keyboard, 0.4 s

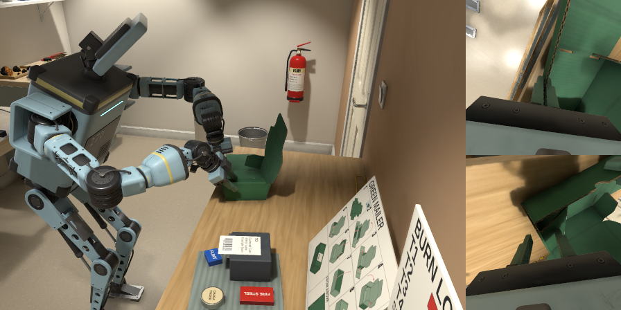R 6 690 1149, 59 75 30, -3 -34 94, 45. L -39 721 1309, 20 98 -1, 98 -20 3, 3. Base. Camera 1605, 0 45 89, 100 0 0

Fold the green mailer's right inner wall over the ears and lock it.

R> d1 f1 w3 e4 x1 L> a5 r1 w1 e4 j2 x2
